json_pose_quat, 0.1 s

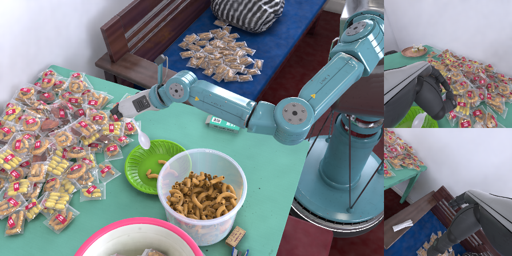R 567 25 281, 0 0 -100, 100 0 0, 96, tips 15 -12 123, 21 106 124, 4 106 125. L 662 530 170, 56 -38 -73, -52 -85 4, 0, tips 18 -37 106, 19 -55 107, 7 -44 70. Camera 160 1269 1085, 25 -61 -75, -93 -38 1
{"right": {"position": [0.567, 0.025, 0.281], "rotation": [0.000, 0.707, 0.707, 0.000], "gripper": 0.096, "thumb": [0.015, -0.012, 0.123], "index": [0.021, 0.106, 0.124], "middle": [0.004, 0.106, 0.125]}, "left": {"position": [0.662, 0.530, 0.170], "rotation": [0.119, 0.898, -0.246, 0.345], "gripper": 0.000, "thumb": [0.018, -0.037, 0.106], "index": [0.019, -0.055, 0.107], "middle": [0.007, -0.044, 0.070]}}

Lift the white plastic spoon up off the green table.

{"left": {"position": [0.677, 0.522, 0.189], "rotation": [0.103, 0.921, -0.251, 0.282], "thumb": [0.018, -0.040, 0.105], "index": [0.019, -0.052, 0.106]}}
